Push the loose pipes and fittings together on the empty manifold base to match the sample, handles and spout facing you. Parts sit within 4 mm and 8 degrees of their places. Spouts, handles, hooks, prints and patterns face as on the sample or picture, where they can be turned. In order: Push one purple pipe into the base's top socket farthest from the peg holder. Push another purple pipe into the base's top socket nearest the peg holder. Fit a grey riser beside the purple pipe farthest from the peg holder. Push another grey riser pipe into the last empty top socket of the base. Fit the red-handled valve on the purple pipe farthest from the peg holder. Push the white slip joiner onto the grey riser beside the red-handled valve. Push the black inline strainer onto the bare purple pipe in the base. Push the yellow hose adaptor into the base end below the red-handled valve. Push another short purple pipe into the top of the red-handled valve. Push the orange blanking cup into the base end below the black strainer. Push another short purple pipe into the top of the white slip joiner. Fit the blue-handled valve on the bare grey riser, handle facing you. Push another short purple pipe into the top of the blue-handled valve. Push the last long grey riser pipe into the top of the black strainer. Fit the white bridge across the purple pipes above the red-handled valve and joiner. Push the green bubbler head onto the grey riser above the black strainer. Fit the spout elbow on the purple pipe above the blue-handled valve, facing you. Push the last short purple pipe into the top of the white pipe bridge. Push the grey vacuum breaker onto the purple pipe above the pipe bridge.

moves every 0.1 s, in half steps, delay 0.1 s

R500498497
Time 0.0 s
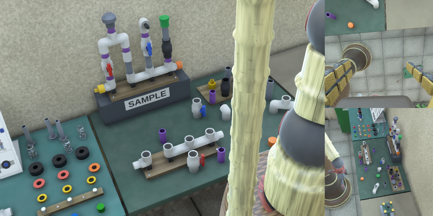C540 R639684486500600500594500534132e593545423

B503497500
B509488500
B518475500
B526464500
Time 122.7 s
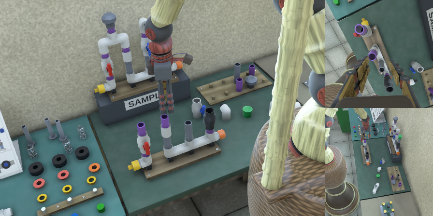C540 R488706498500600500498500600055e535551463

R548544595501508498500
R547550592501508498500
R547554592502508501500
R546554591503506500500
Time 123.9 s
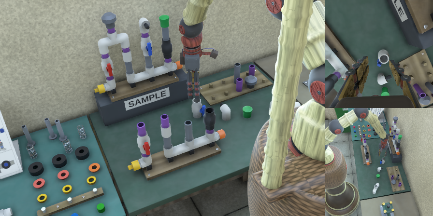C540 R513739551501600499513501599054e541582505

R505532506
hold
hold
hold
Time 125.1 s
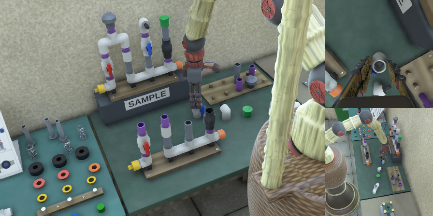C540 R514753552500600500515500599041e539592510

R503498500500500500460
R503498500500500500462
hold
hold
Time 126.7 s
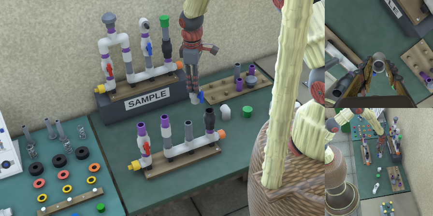C540 R511722539500600501534499594033e543563489

R486438406498520499500
R485444404497520500500
R485452404497520500500
R487458405497520500500
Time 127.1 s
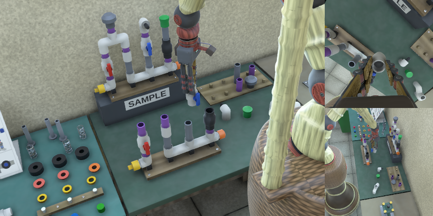C540 R507710520500600500547499588033e544552474

R487472408498520499500
R488488413500518500500
R492512435499514502500
R496528460497510500500
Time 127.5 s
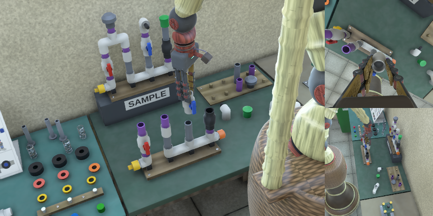C540 R504705502501600501558499582033e543547464

R500524483497506500500
hold
hold
hold
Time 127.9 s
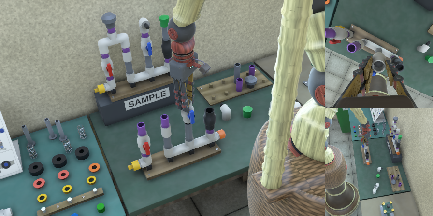C540 R503709499500600500561500579033e541549465

R503508500500502500500e490504510
R503516500499506502500
R503522500
R504522498
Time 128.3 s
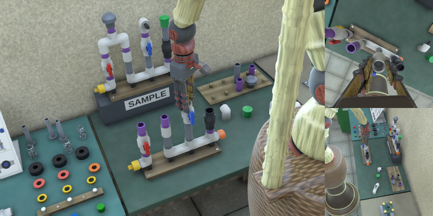C540 R503711499500600499562501578033e540550466

R504524498
R505528496
R505536496
R505538496
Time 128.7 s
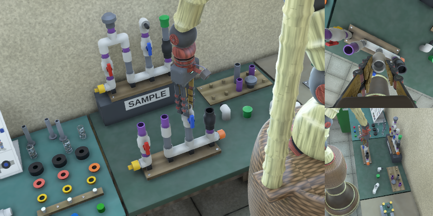C540 R503716499499600499563501578033e537553469

R505530496
R506520495
hold
hold
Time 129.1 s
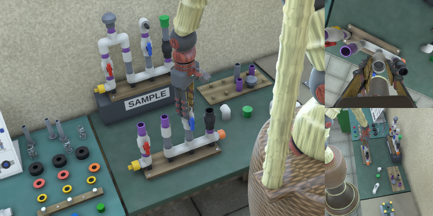C540 R503718499499600499563501578033e536554470

R505508496
R504500498500500500516
R503498500
hold
hold
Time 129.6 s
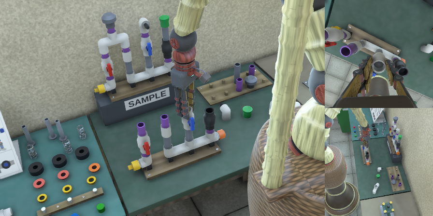C540 R503718499499600499563501578035e537554470

hold
hold
R504494498
R504480498
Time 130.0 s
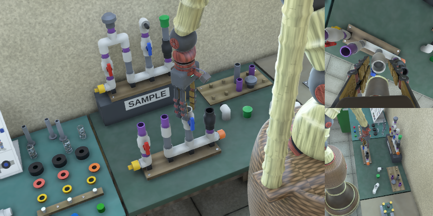C540 R503718499499600499563501578049e537554470

R503462500500500500491
R507444507500498500500
R516436519500496500500
R534452549500494500500
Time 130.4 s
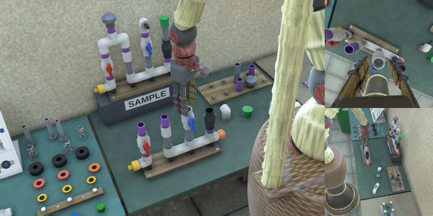C540 R504711499499600499563501578049e541550467

R550476575500492500500
R560504592500490500500
R563520594501490498500
R563534591501490498500
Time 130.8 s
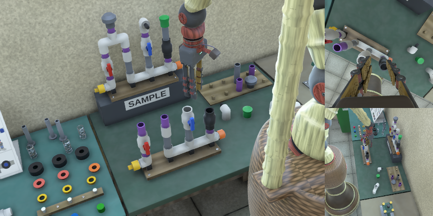C540 R512705513499600499558501581040e549547471

R562538588501490498500
R562540588501492498500
R561540590503492500500
R560540592503490500500
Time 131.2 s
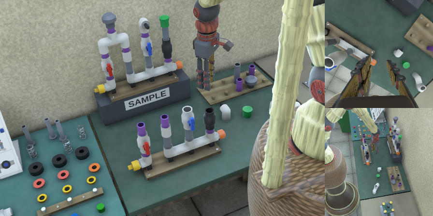C540 R525712531500600498553502585040e553554484

R561540590503490500500
R561540590503490500500
R561540590503490500500
R560538592503490500500
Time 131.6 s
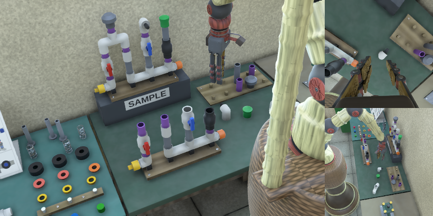C540 R539722552499600499546501589040e561566501

R558540590503492500500
R558542588503492500500
R556544584501490498500
R553546577501490498500
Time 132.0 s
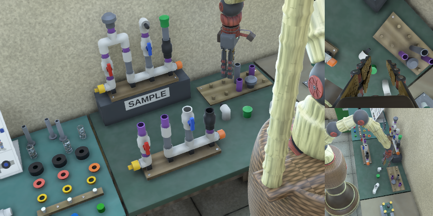C540 R551730570499600499540501591040e568577512

R548550571503492500500
R542554562503494500500
R535558554503494500500
R523558536503494500500
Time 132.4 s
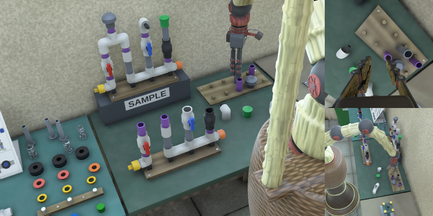C540 R561740584500600499535501594040e573591521

R513552519503494500500
R504530505
R500510500
hold
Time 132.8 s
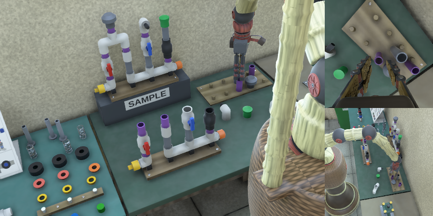C540 R563749588500600499532501595040e574597524

hold
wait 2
R500500497
R498500496
hold
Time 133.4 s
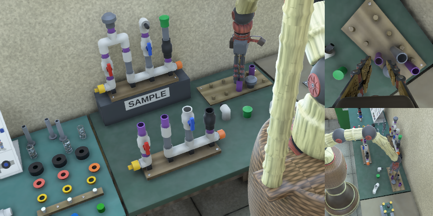C540 R563749588500600500532500595040e573597524

hold
hold
R501508498
R501520498
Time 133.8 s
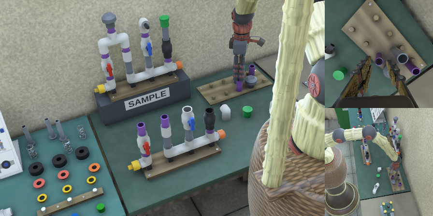C540 R563749588500600500532500595040e573598524

R501534498
R500536500501500498494
R501534498
R500526497
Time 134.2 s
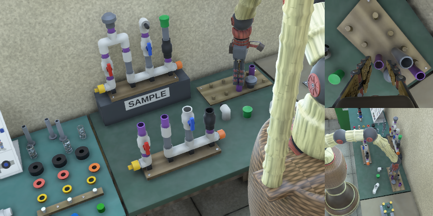C540 R563757588501600500532500595040e573604526

R501514498
hold
hold
R501498498500500500466
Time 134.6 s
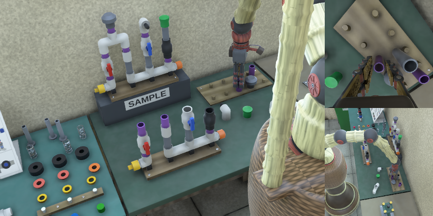C540 R563759588501600500532500595034e573605527

hold
hold
hold
hold
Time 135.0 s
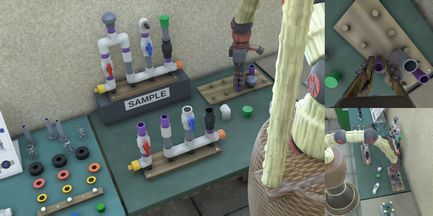C540 R563759588501600500532500595025e573605527

hold
R500494497
R500480497
R500462497
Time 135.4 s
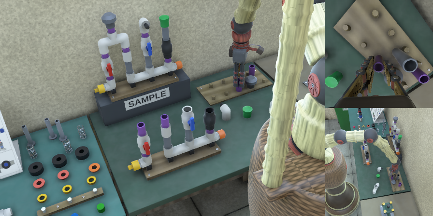C540 R563758588501600500532500595024e573605527

R496438492
R488422482
R476414461
R464418440
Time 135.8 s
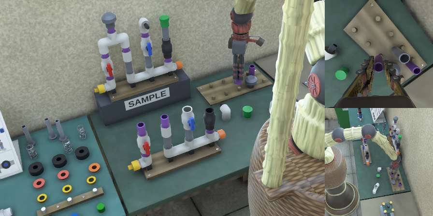C540 R561743585501600501532499595024e572591521

R454426423
R449434417499498502500
R446442413
R445446412
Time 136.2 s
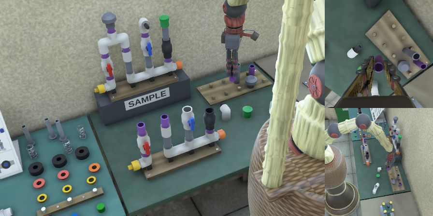C540 R550729569500600501531499595024e566575509

R444448409
R443448408
R443450408
R444452409
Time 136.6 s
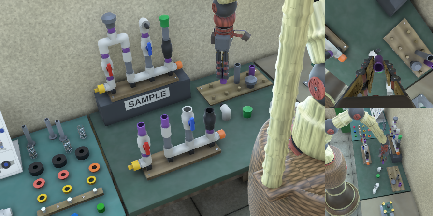C540 R540720553500600501531499595024e561565500

R444452409
R444450409497498500500
R444450409
R443450411
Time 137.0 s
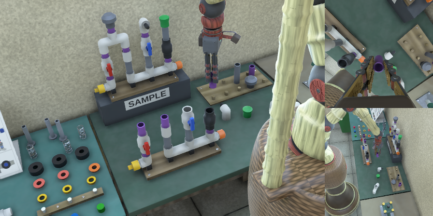C540 R526709533501600501530499595024e555553482

R443452411
R445452412
R446458413
R446464413
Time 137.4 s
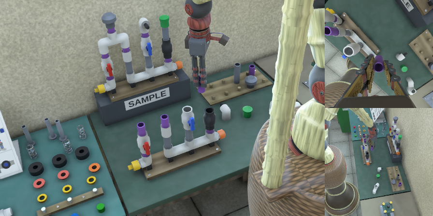C540 R514700515501600501530499595024e552545468

R449476417
R454490423
R464514443
R478530465
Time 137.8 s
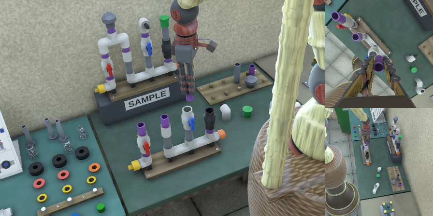C540 R505697502501600501531499595024e550543460

R492528484
hold
hold
hold
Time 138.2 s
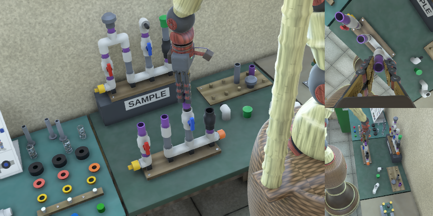C540 R503701499500600500530500595024e546545460

hold
hold
R503498500
R504498501
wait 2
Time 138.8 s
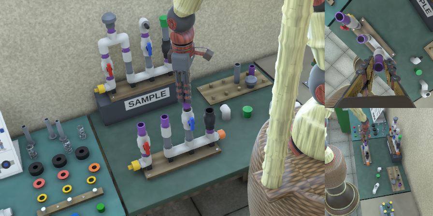C540 R503701499500600500531500595024e546545460

hold
R504508498
R504516498
R504520498
R504520498
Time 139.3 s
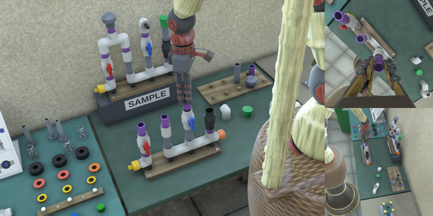C540 R503703499500600500531500595024e545546462

R504524498
R504528498
R505536496
R505540496
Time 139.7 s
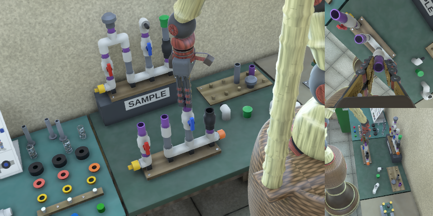C540 R503707499500600500531500595024e543548464

R505534496
hold
hold
R505508496
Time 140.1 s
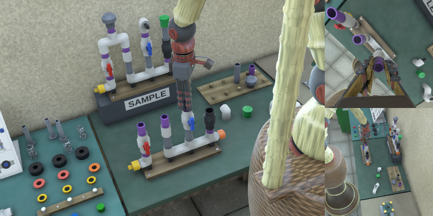C540 R503709499500600500530500595024e542550465

R506498499501500498517
R506496499
hold
R504496498500500500500
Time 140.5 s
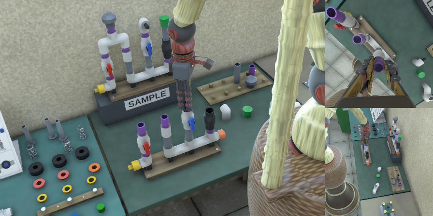C540 R503709499500600500530500595025e542550464

hold
hold
hold
hold
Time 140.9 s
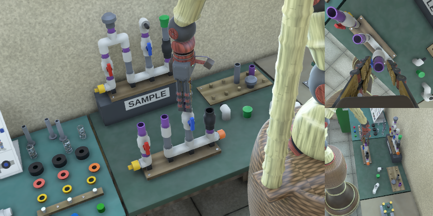C540 R503709499500600500530500595042e542549464

R503496500
R503482500
R503462500500500500505
R504442501
R510434510
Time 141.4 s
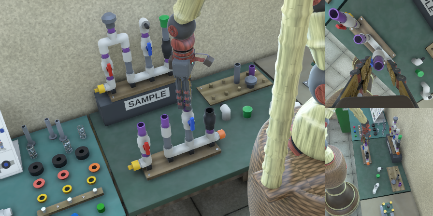C540 R503704499501600500530500595042e546546461

R525442540
R542460572
R552488593
R555510598
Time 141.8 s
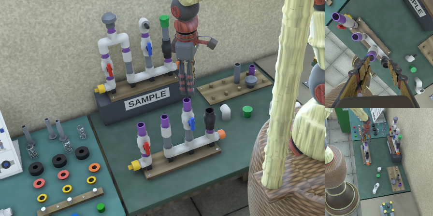C540 R509694509500600500530500595047e553543463

R557526597
R557532597
R557536597503502500500
R557538597
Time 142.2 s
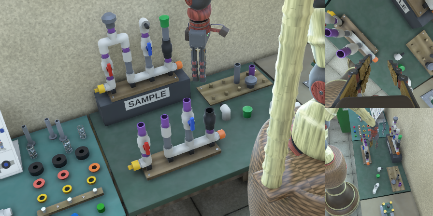C540 R520699529500600499530501595046e556549477

R557538597
R555538595
R554538597
R554538597
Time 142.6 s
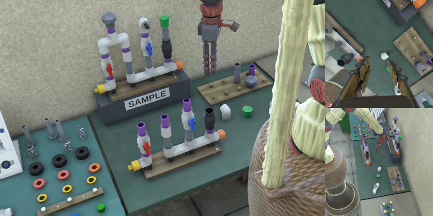C540 R532707549500600499531501595047e560558491

R555538598
R555536595
R555538595
R555538595
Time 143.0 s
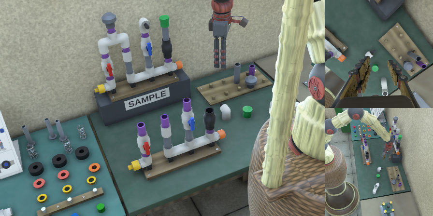C540 R543714568500600499531501595047e565568504

R553540594
R550540589
R546544584503502500500
R543548577
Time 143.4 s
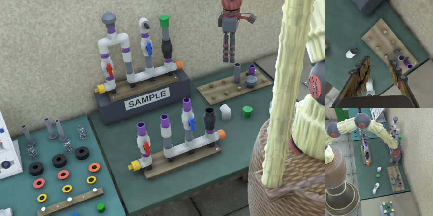C540 R553721585500600499531501595047e569578513

R539554569
R532558559
R521558539
R512552521
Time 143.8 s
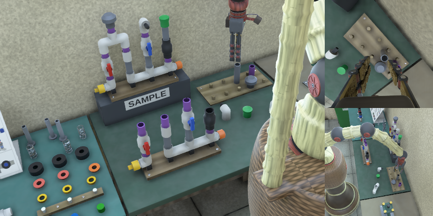C540 R561732600500600499532500595047e573593522

R504532508
hold
hold
R501498496500500500500
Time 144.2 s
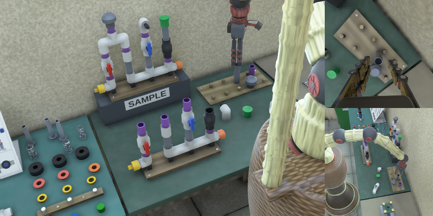C540 R563739603501600500532500595047e574600525

hold
hold
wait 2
R500498497
R498498496
